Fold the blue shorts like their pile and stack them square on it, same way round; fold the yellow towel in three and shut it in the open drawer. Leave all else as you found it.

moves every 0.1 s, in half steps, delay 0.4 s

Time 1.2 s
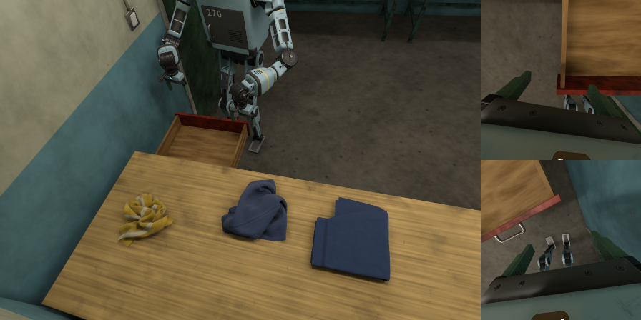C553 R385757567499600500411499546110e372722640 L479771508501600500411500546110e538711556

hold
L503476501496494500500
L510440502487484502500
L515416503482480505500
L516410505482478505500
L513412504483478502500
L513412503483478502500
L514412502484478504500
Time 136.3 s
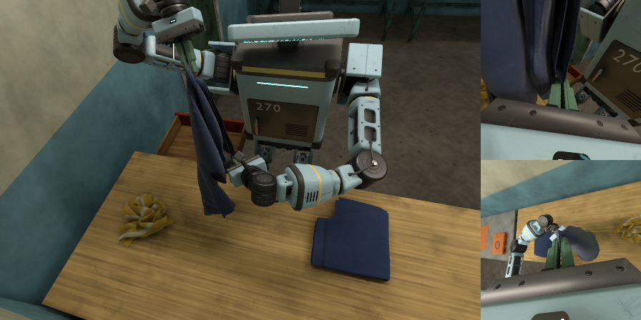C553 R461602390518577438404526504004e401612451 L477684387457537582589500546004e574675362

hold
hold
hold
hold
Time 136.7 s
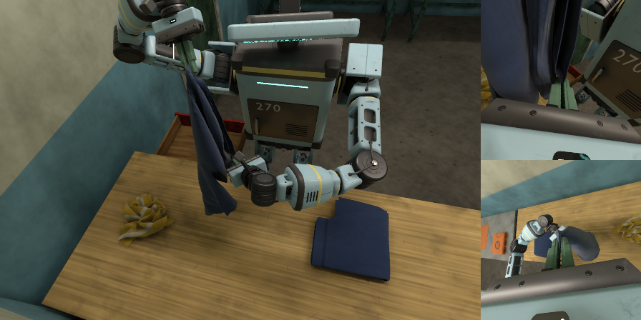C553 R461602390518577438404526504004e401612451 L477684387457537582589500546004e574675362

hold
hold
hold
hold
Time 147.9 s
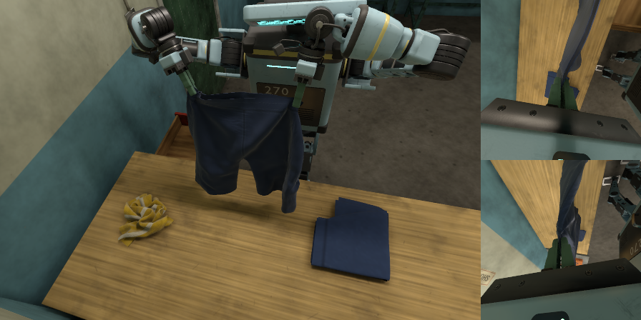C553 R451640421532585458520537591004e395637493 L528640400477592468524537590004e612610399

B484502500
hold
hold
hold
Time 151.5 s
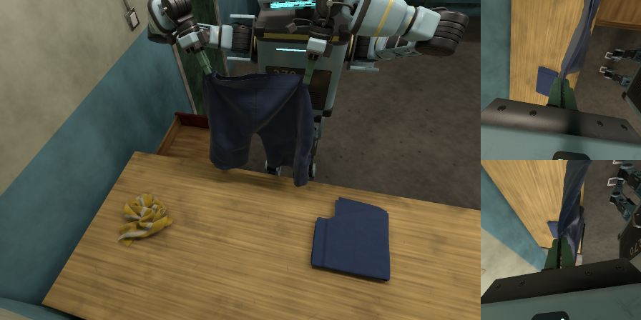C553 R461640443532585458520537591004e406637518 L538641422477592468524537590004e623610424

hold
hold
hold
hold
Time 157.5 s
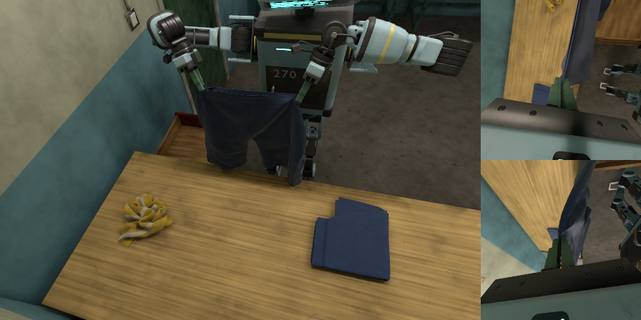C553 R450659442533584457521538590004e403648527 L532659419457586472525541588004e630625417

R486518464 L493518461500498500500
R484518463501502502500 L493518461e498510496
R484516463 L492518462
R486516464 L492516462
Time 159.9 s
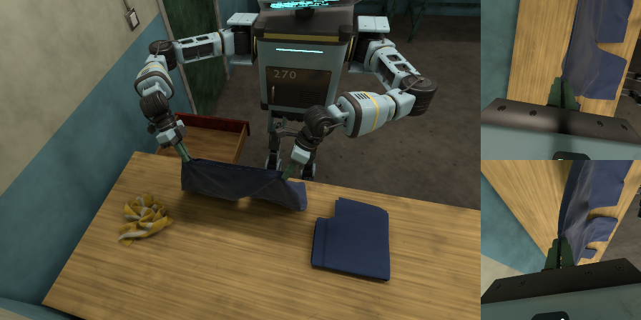C553 R435692390533585458521537590004e409650491 L518692367457586472524541588004e615648408

R496500502501502502500
R496500500
hold
hold
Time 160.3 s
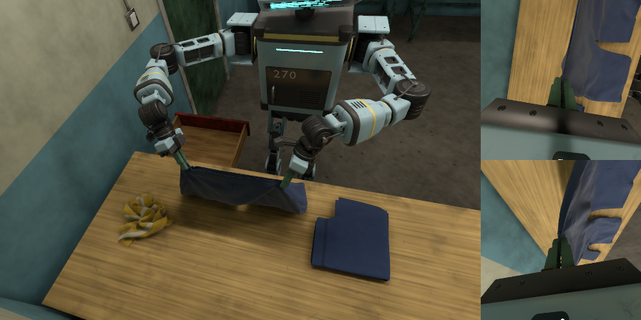C553 R434695386532584457521538590004e411650487 L517695363457586472524541588004e612651407

hold
hold
hold
hold
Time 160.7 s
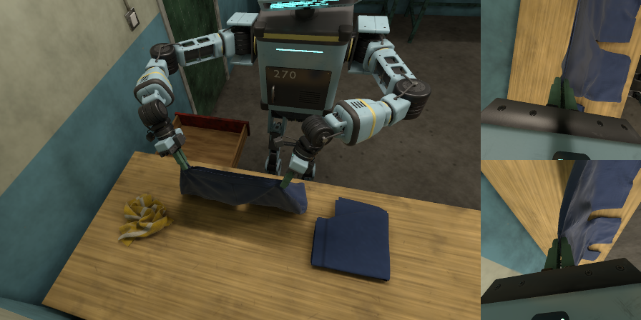C553 R434695386532584457521538590004e411650487 L517696363457586472524541588004e612651407

hold
hold
hold
hold
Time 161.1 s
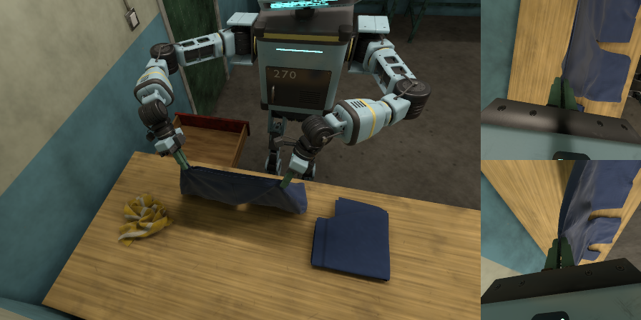C553 R434695386532584457521538590004e411650487 L517696363457586472524541588004e612651407

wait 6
B501500500
R497498504 L505498502 B502500500
R498500505 L506498504 B503500500
R499500507 L508498503 B504500500
R498498510 L508500507 B505499500
R500498513 L507500510 B506499500
R499500516 L508500512 B507500500
R501500515 L511500512 B508500500
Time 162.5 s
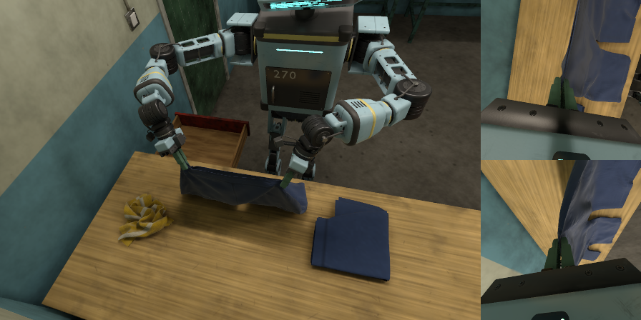C553 R434695386532584457521538590004e411650486 L517695363457586472524541588004e612651407

R504498516 L512500514 B509499500
R503498519 L513500516 B510499500
R502500521 L510498520 B510499500
R503500523 L511500521 B511499500
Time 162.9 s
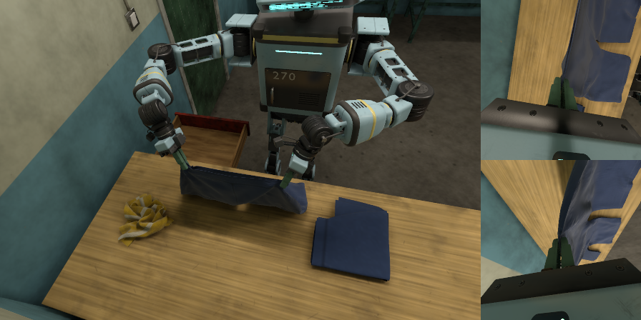C553 R433695386532584457521538590004e409650486 L517695363457586472524541588004e613650404

R504498525 L514500522e518490504 B512500500
R506498524 L515500521 B513500500
R507500526 L516498523 B514499500
R506500529 L515500526 B514499500
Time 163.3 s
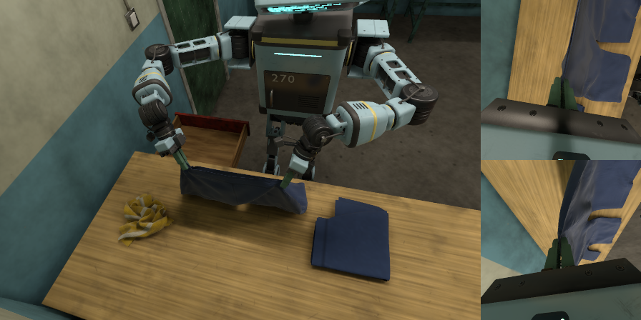C553 R434696386532584457521538590004e406651486 L517695363457586472524541588004e614650401

R504500529 L514498527 B515499500
R507498530 L515498528 B515499499
R507498530 L516500528 B516499499
R505500531 L515500528 B516499500
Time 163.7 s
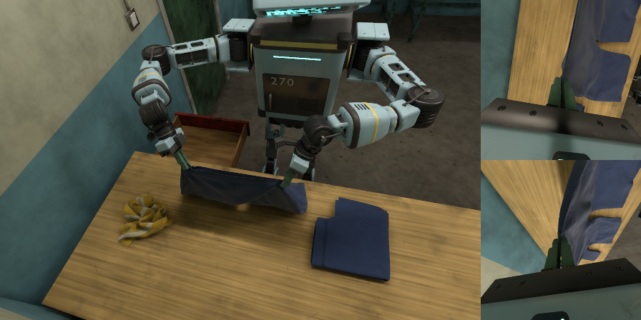C553 R434695386532584457521538590004e402651485 L517696363457586472524541588004e616649394

R505500531 L515498528 B516499500
R506500533 L516498530 B516499500
R508498534 L516500532 B517499500
R508498534501500502500 L518500531e516490505 B517499500
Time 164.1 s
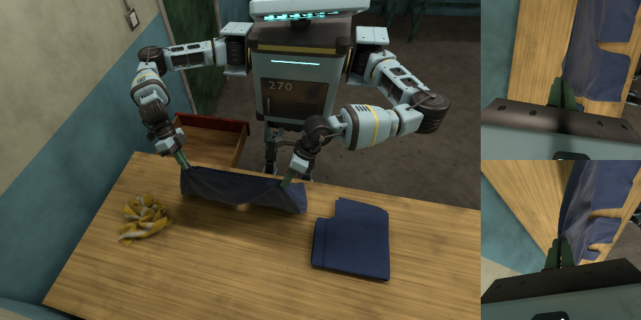C553 R434695386532584457521538590004e399652485 L517696363457586472524541588004e617649390

R507500532 L517500529e516488505 B517499500
R507500532 L516500530 B517499500
R507500535 L516500530 B517499500
R506498533 L516498530 B516499500
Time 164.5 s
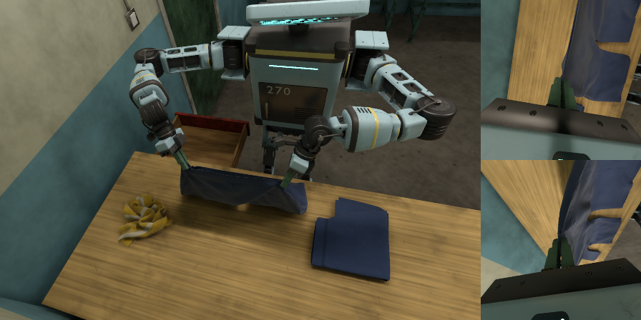C553 R434695386532584457522538590004e395652484 L517696363456586472524541588004e618648384

R507500532 L516500528 B516499500
R507500532 L516500528 B515499500
R506500529 L516500528 B515499500
R506498529 L515498528 B515499500
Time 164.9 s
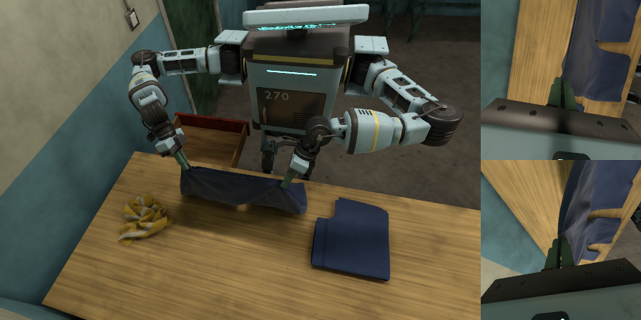C553 R434696386532584457521538590004e392653483 L517696363456586472524541588004e618647377

R506498529 L513498525 B514499500
R505500527 L514500522 B513499500
R505500527 L515500524 B513499500
R504500525 L514498522 B512499500
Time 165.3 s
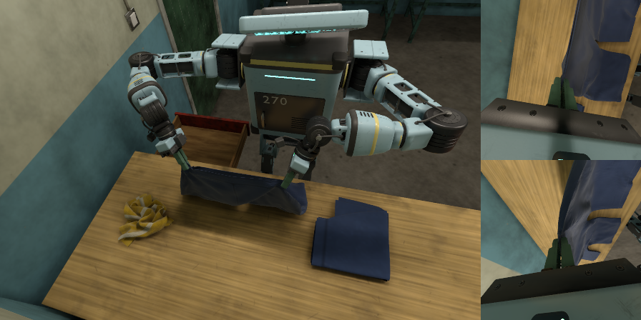C553 R434696386533584457521538590004e389655481 L517696363456586472524541588004e618647370

R503500523 L513498520 B512499499
R502500521 L512500519 B511499499
R501498520 L511500517e504490503 B510499500
R502498517 L510500515 B508500500
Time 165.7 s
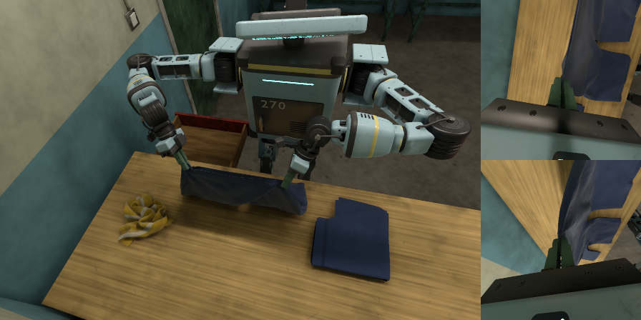C553 R434696386533584457521538590004e387656481 L517696363456586472524541588004e617646365

R502498517 L509498513 B508500500
R501500515 L511498512 B507500500
R499500512 L509500509 B506499500
R498500510 L506500508 B505499500
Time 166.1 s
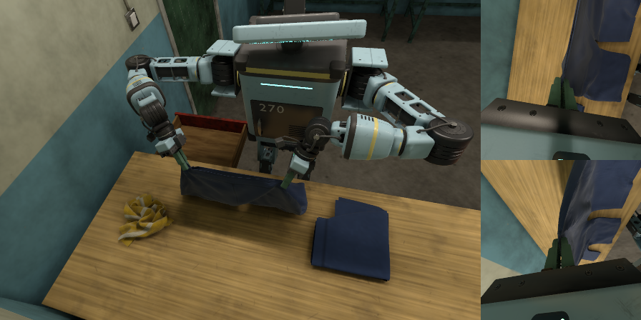C553 R434696386533584457521538590004e386657480 L517696363456586472524541588004e616645361

R497498508 L505498506 B503500500
R496498506 L506498504 B502500500
R498498505
hold
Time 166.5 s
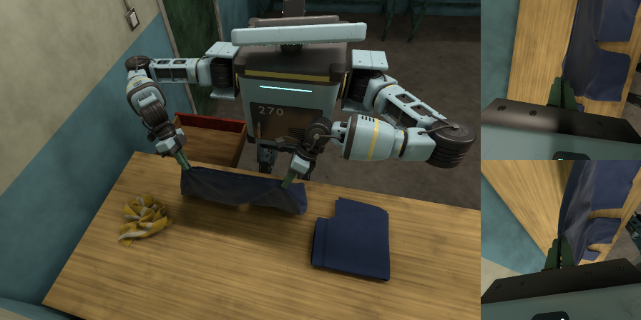C553 R434696386533584457521538590004e385657480 L517696363456586472524541588004e616645359

hold
hold
hold
R500498500500500500500 L500500500500500500500
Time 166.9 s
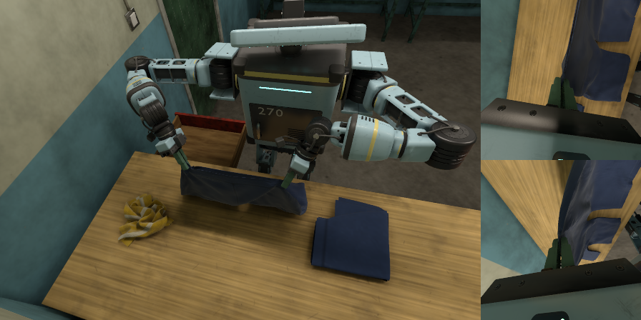C553 R434696386533584457521538590004e385657480 L517696363456586472524541588004e615645358

L500500500
hold
hold
hold
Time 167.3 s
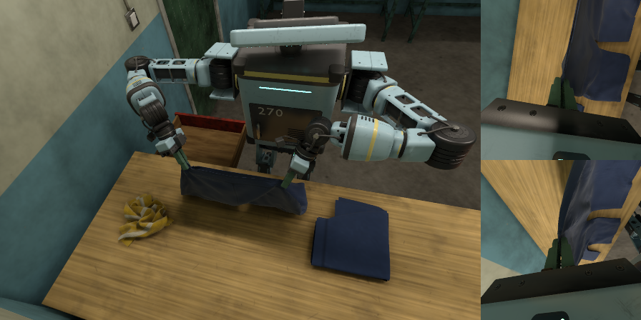C553 R434696386533584457521538590004e385657480 L517696363456586472524541588004e615645358

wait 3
R494504483 L498504483
R490514467 L492514466
R488522459 L490522458
R488524459 L490524458
R489522461 L489524461
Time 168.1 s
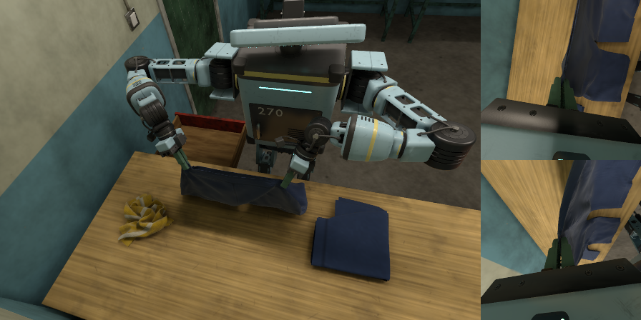C553 R434696386533584457521538590004e385657480 L517696363456585473525541588004e615645358

R489522461 L489522461
R489524461 L489522461
R489524461 L488524459
R488522459 L488524459
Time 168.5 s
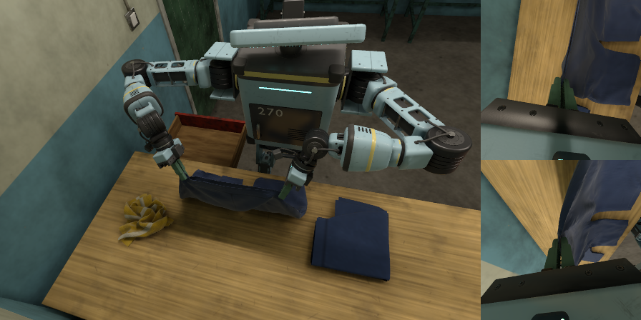C553 R432700377533584457521537590004e384657473 L514701355456586473525541588004e614649357

R489522461 L489524461e489508497
R492524462 L489522461
R491524460499502503500 L489522461
R489528461 L490528463
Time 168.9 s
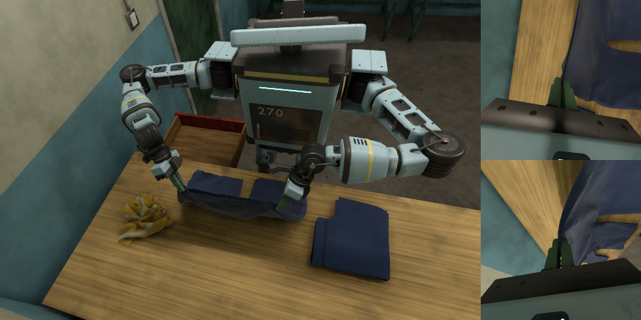C553 R429706369533584457521537590004e384657465 L512706346456586473525541588004e612652356

R489532461e506502463 L489532461
R489534461e507502465 L489534461
R489532461e509506464 L489534461
R489532461 L489532461
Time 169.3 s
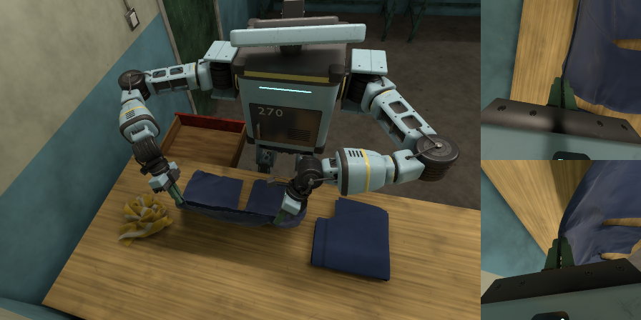C553 R427711360532585457521538590004e385658457 L509711337457586472525541588004e610655355

R489534461 L489534461
R489534461 L489534461
R489534461 L489534461
R489534461 L492534462
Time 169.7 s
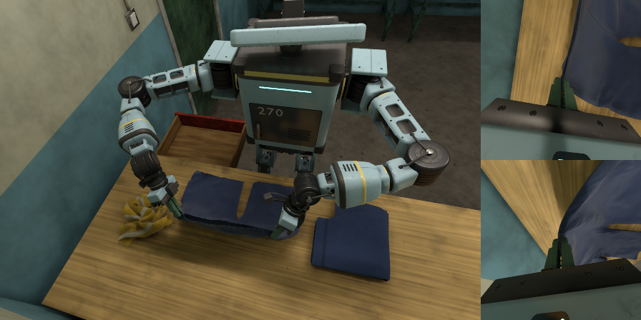C553 R425720350532585457521538590004e387659447 L506720328457586472525541588004e605660354

R490532463 L490534463498498501500
R490534467498502501500 L490534467497498499500
R491538473497502504500 L492536475496498497500e474512498
R493536477496502506500 L494536476495496496500
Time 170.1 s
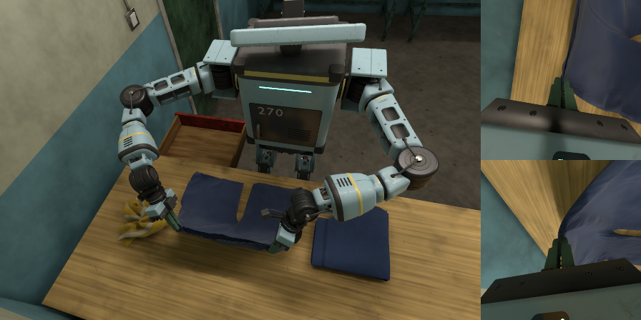C553 R423727342532585457521538590004e389662441 L504727320457586472525541588004e602664354

R493536477496502506500 L493534477495496496500
R494536476496502506500e514510475 L494536476495498496500
R493538477496504506500e514510475 L494538476495498496500
R493536477496504506500 L494536476495496496500
